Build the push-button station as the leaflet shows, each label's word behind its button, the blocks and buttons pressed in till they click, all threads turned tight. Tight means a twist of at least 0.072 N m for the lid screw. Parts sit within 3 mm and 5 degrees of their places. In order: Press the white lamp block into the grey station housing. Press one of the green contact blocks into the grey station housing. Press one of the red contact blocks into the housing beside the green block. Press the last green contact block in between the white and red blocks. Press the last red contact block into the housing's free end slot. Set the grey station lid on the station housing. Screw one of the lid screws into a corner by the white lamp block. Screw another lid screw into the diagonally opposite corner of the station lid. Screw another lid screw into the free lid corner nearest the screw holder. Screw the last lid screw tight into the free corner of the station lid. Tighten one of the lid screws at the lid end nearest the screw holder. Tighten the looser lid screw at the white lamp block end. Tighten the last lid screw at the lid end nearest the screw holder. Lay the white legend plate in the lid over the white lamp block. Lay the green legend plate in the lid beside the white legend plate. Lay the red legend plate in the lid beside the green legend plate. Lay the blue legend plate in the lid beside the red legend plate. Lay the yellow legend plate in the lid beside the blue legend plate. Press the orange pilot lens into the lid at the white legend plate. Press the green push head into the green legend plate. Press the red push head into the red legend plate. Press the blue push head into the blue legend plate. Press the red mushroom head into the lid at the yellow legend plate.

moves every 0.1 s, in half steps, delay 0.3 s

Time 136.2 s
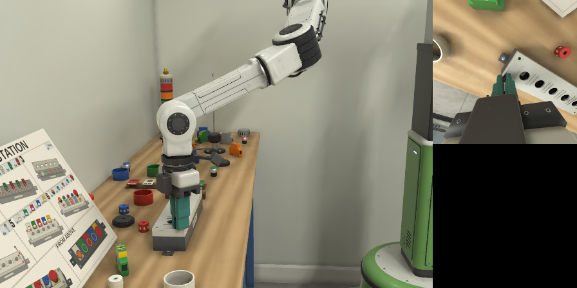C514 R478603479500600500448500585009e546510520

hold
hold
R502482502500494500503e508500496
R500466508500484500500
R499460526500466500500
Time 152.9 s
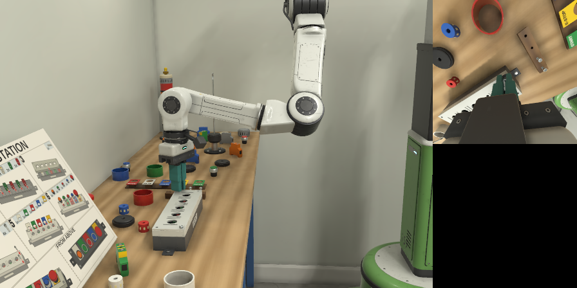C514 R471603541499600500553500585008e556555550

R500500502500544500500e503480474
R500500502500588500500
R500500502500604500500
R500500502500606500500
R500500502500606500500
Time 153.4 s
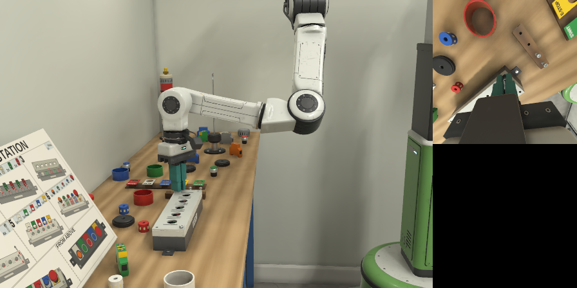C514 R471603541499600500577500564008e557551545

R500500502500606500500
R500500502500606500500
R500500502500606500500
R500500502500606500500
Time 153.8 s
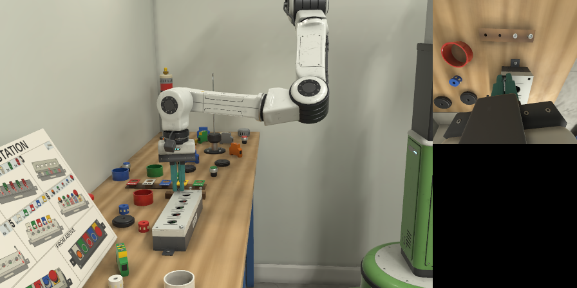C514 R471603541500600500599500490008e557541535

R500500502500606500500
R500500502500606500500
R500500502500606498500e485456476
R500500502500606498500
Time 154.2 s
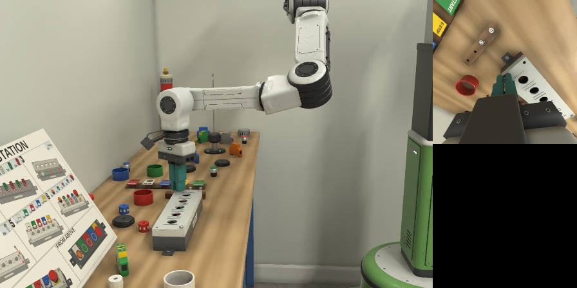C514 R471603541500600500562500422008e555530527

R500500502500606500500
R500500502500606500500
R500500500500606500500
R500500500500606500500e484462488
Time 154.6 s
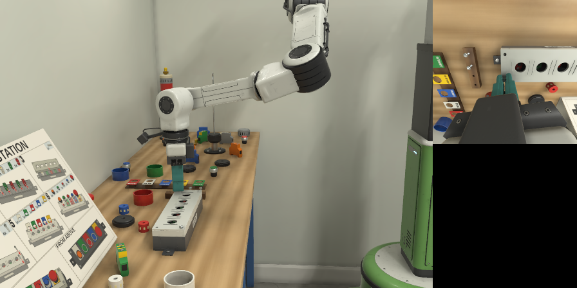C514 R471603541500600500477500403008e552520522

R500500500500606500500
R500500502500606500500
R500500502500606500500
R500500502500604500500e478466496
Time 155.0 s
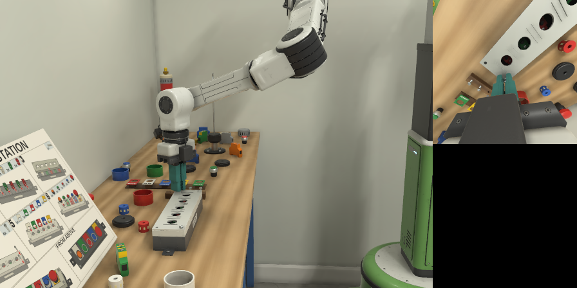C514 R471603541500600500420500440008e548511519

R500500500500606500500
R500500500500606500500
R500500500500606500500
R500500500500606500500e488486500
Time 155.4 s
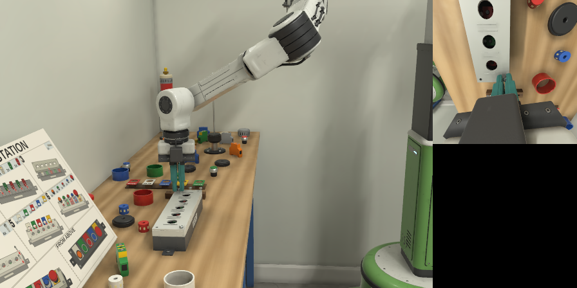C514 R471603541500600500401500515008e543502518

R500500500500606500500e498500500
R500500500500606500500e502506500
R500500500500606500500e502502500
R500500500500606500500e504504500
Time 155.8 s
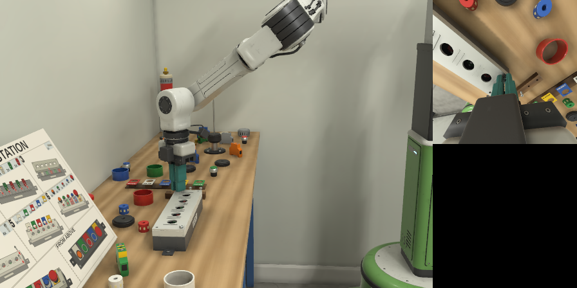C514 R471603541500600500450500586008e540498518

R500500500500600500510e502502500
R500500502500570500508
R500500502500536500500
R500500500500514500500
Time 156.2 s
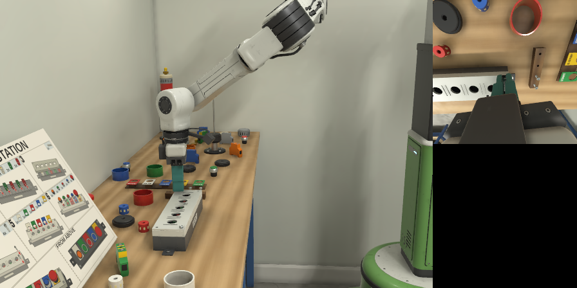C514 R471603541500600500515500599008e541498518

hold
hold
hold
hold
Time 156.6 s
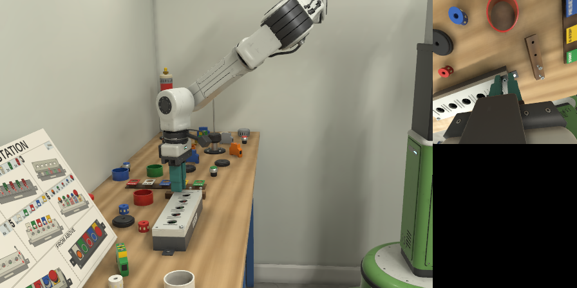C514 R471603541500600500531500595016e540497518

hold
R500498502500456500500e514520500
R500498502500412500500
R500500500500394500500
R500500500500394500500e522538504
R500500500500394500500
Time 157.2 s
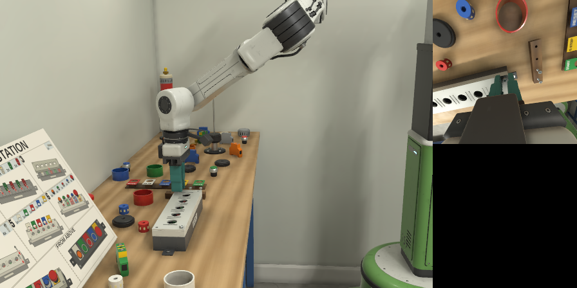C514 R471603541500600500500500600016e542500518

R502500500500394500500
R500500500500394500500e520544510
R500500500500394500500
R500500500500394500500
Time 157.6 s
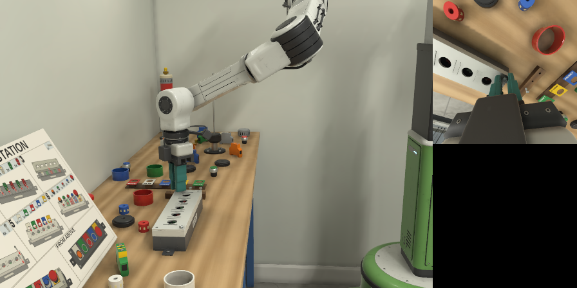C514 R471603541500600500428500570016e547508519

R500500500500394500500e518542514
R500500500500394500500
R500500500500394500500e516550520
R502500500500394500500
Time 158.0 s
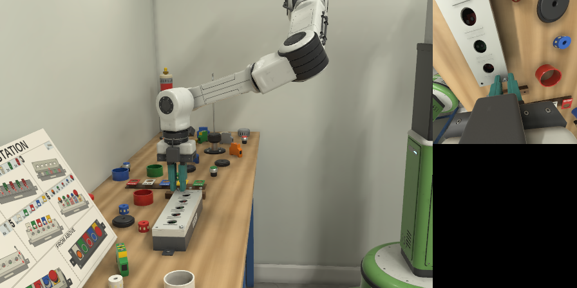C514 R471603541500600500400500497016e551518522

R502500502500394500500
R500498502500394498500e511548528
R500500500500394500500
R500500500500394500500
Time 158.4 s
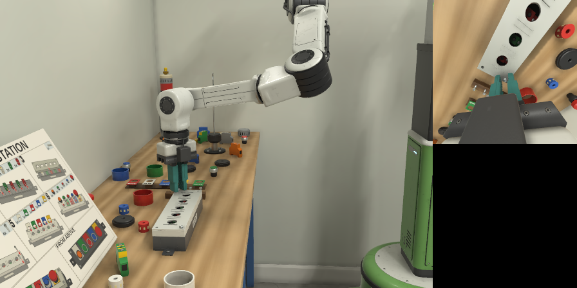C514 R472603541500600500440500420016e555528526

R500500500500394500500e505548536
R500500500498394500500
R500500500498394500500
R500500500500394500500
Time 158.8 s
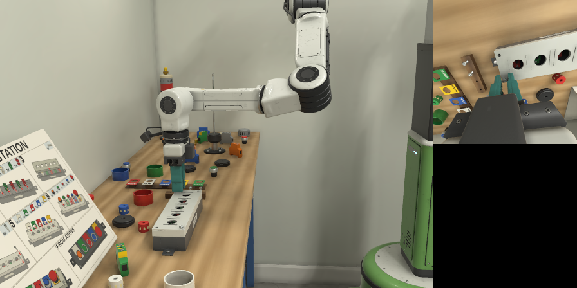C514 R471603541500600501515501401016e557539533

R500500500500394500500
R500500500500396498500e497526526
R500500502500396498500e498506506
R500498500500394500500e500494494
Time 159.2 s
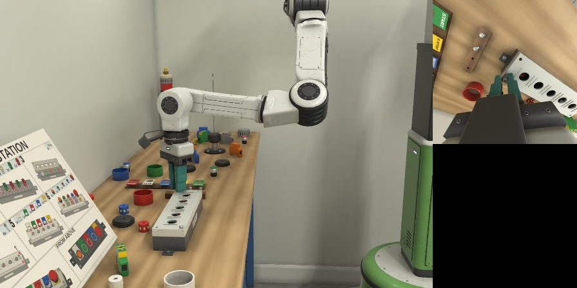C514 R471603541500600500575501434016e557548542

R500498500500394500500e502496494
R500500500500394500500e500502500
R500500500500394500500e500504506
R500498500500394500500
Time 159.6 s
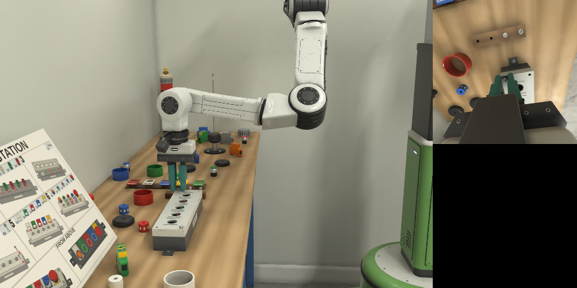C514 R471603541500600501600500507016e557549542

R500500500500400500484
R500502502500430498500
R502500500498464498500
R500498500498486500500
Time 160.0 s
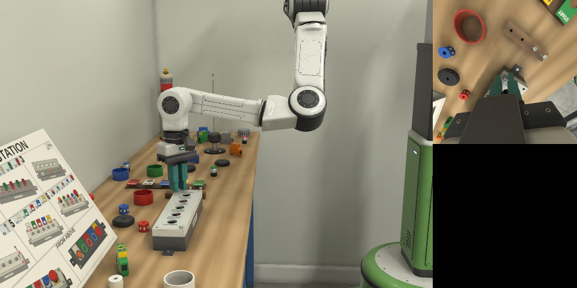C514 R471603541499600501566500575016e557553547

hold
hold
hold
hold
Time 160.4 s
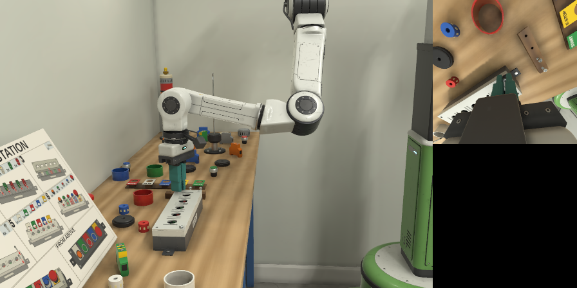C514 R471603541500600500552500585008e556555549

R500498502500546500500e505480472
R500498502500590500500
R500498500502606500500
R500498500502606500500
R500498502500606500500
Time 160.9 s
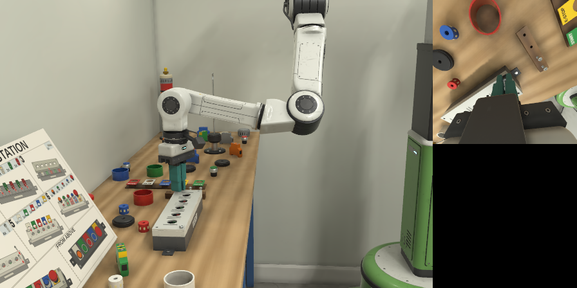C514 R471603541500600500577500564008e557551544

R500498502500606500500
R500498502500606500500
R500498502500606500500
R500498502502606500500
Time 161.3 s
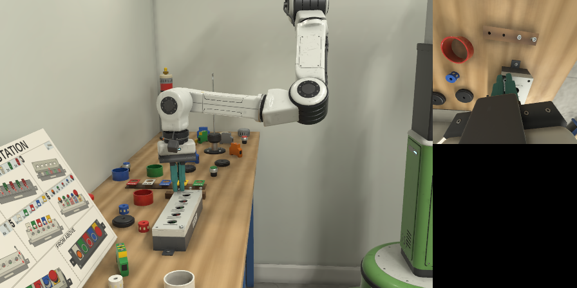C514 R471603541500600500599500489008e557541535

R500498502502606500500
R500498502500606500500
R500498502500606500500
R500498502500606500500e486458480
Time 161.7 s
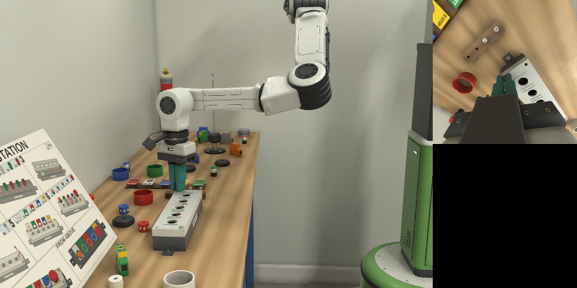C514 R471603541500600500562500421008e555530527

R500498502500606500500
R500498502500606500500
R500498500500606500500
R500498500502606500500e480460488
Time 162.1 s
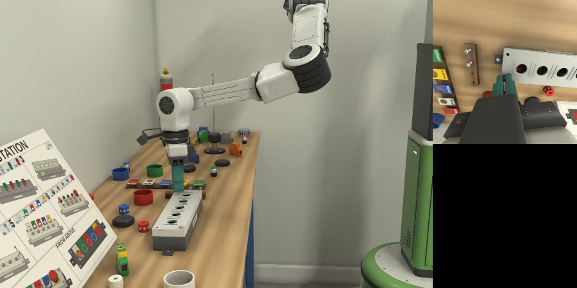C514 R471603541500600500497500400008e552520522

R500498500500606498500
R500498502500606500500
R500498502500606500500
R500498502500606500500e480462494
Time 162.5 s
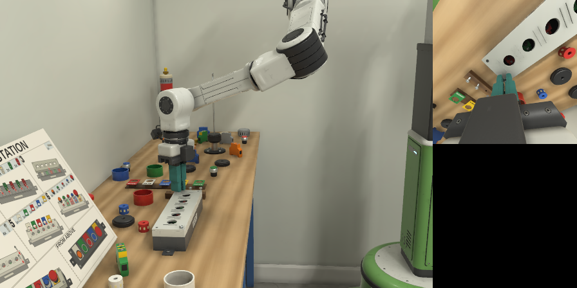C514 R471603541500600500426500432008e547510519

R500498500500608500500
R500498500500606500500
R500498500500606500500e482468498
R500498500500606500500e496492500
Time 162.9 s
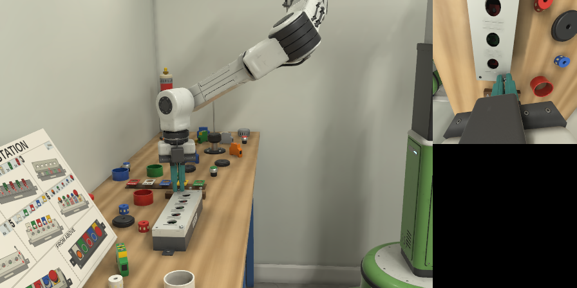C514 R471603541500600500400500505008e543502518

R500498500500606500500e498496500
R500498500500606500500e502504500
R500498500500606500500e500500500
R500498502500606500500e504504500
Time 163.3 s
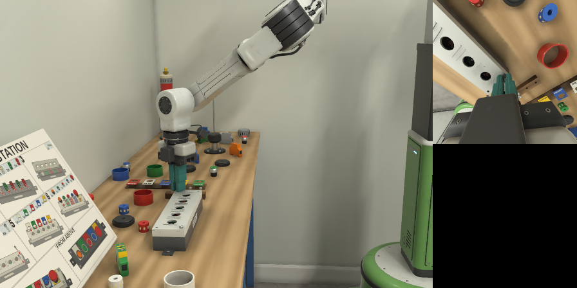C514 R471603541500600500434500575008e540498518

R500498502500602500510e500498500
R500498500500570500508
R500498500500536500500
R500498500500514500500
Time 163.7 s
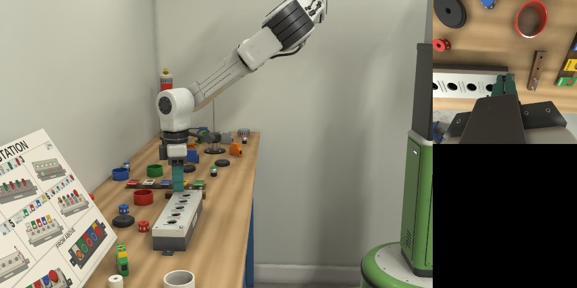C514 R471603541500600500516500599007e541498518

hold
R500498500
hold
hold
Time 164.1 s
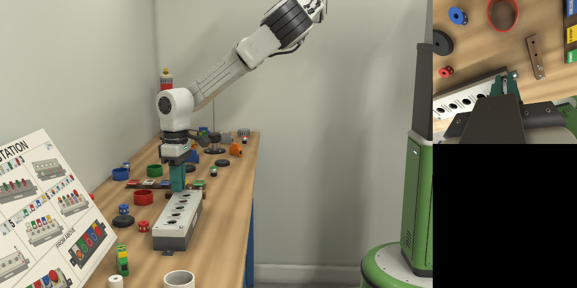C514 R471603541500600500532500595016e539497518

hold
R500500500500456500500
R500500500500412500500e522532500
R500500500500394500500
R502500500500392500500
R500500500500392500500e522542506
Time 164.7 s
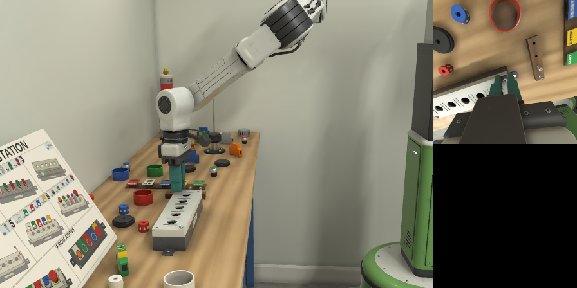C514 R471603541500600500511500599016e542500518

R500500500500394500500
R500500500500394500500
R502500500500392500500e522542510
R502500502500392500500
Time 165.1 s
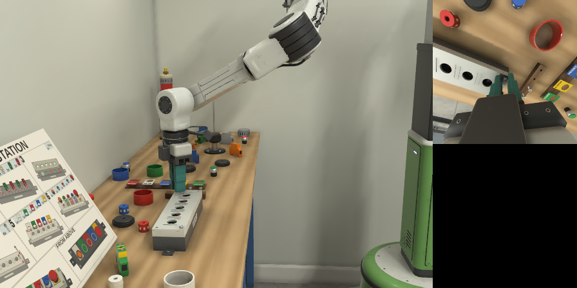C514 R471603541500600500436500576016e546508519

R500500502500394500500e518548516
R500500500500394500500
R500500500500392500500
R500500500500392500500e514548522
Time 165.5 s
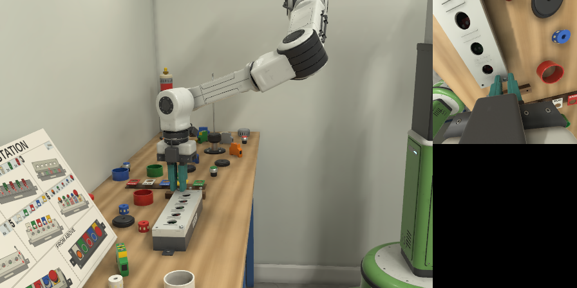C514 R471603541500600500400500507016e551518522

R500500502500394500500
R500498500500394500500
R500498500500394500500e511550530
R500500500500394500500
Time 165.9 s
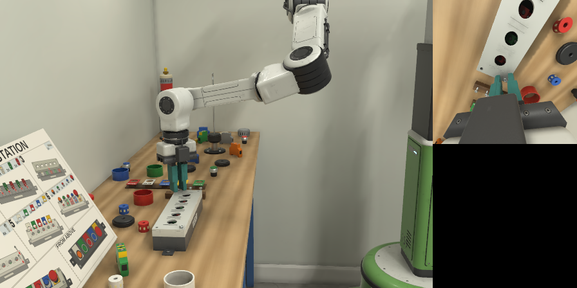C514 R471603541500600500426500433016e554528526

R500500502500394500500
R500500500498392498500
R500500500500392498500e501550542
R500500500500394500500
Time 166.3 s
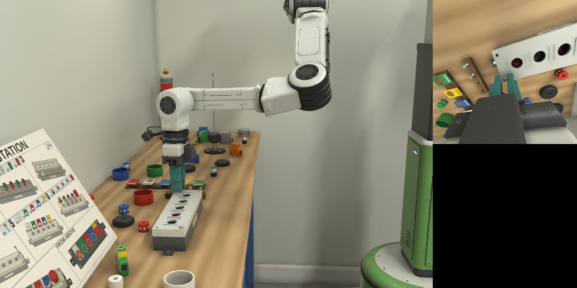C514 R471603541500600501507501400016e557538533

R502500500498394500500
R500500500498394500500e499524524
R500500500500392500500e500504506
R500500500500392500500e500498500
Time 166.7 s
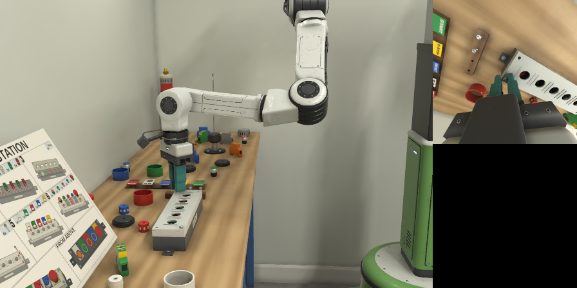C514 R471603541500600500577500436016e557548542

R500500502500394500500e500496496
R500500502500394500500e500500498
R500498500500392500500e500504502
R500498500500392500500
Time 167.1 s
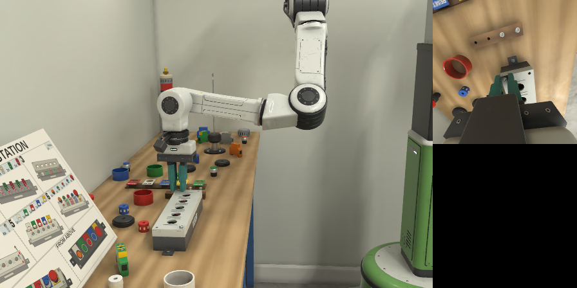C514 R471603541500600500599500511016e557549542

R500500500500400500484
R500500500500430500500
R500500500500464500500
hold
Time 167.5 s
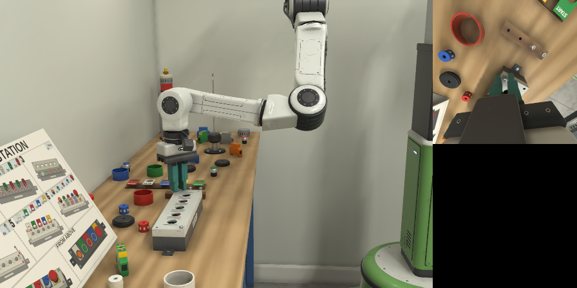C514 R471603541500600500569500572016e557553547

R500500500500498500500
hold
hold
hold
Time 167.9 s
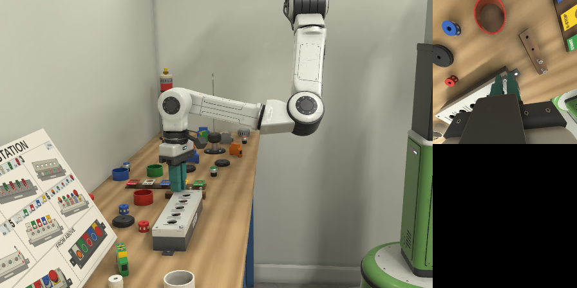C514 R471603541499600500549500587008e556555549

hold
R500498500500544500500e503478474
R500498500500588500500
R500498500500606500500
R500498500500608500500
R500498500500608500500
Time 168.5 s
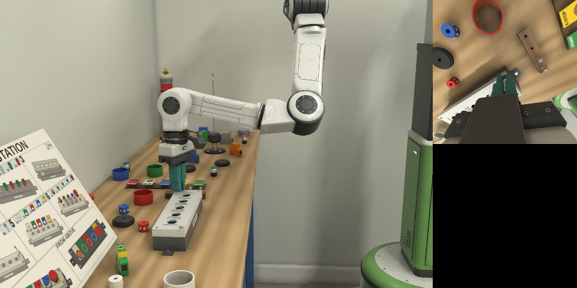C514 R471603541499600500567500574008e557551544

R500498500500606500500
R500498500500606500500
R500498500500606500500
R500498500500608500500
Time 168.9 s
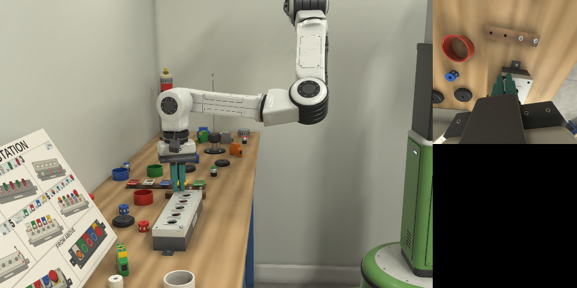C514 R471603541500600501600500503008e557541535

R500498500500608502500
R500498500500606502500
R500498500500606500500
R500498500500606500500
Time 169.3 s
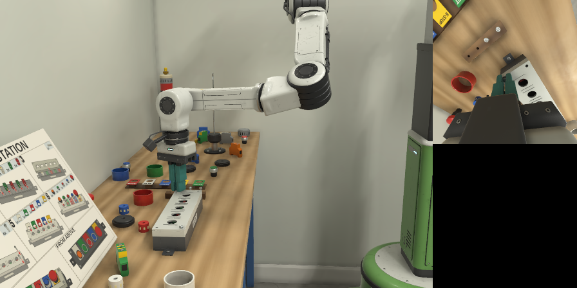C514 R472603541500600500564500423008e555529527

R498498500500608500500e484458482
R498498500500608500500
R498498502500606500500
R498498502500606500500
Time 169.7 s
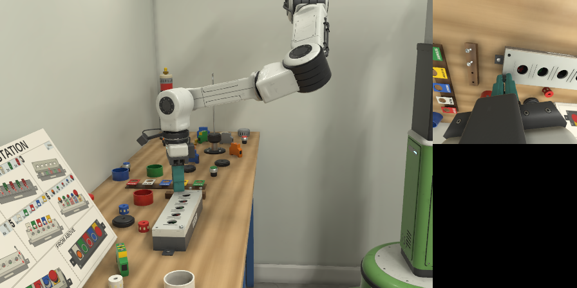C514 R472603541500600500489500401008e551519522

R500498502500608500500
R500498502502608500500e484464492
R500498502502606500500
R500498502500606500500
